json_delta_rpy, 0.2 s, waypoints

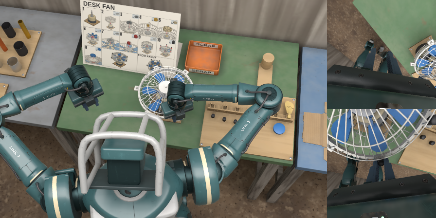R 347 -183 130, -1 0 -100, 20 -98 0, 14. L 407 125 228, 1 1 -100, 33 -94 0, 29. Base. Camera -296 -85 1574, 43 -3 -90, -15 -99 -4

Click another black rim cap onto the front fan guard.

{"right": {"position": {"x": -0.5, "y": 0.2, "z": 6.5}, "rotation": {"roll": 0.1, "pitch": -0.1, "yaw": 0.0}, "grip": 0.00}, "left": {"position": {"x": -0.3, "y": -0.1, "z": -0.1}}}
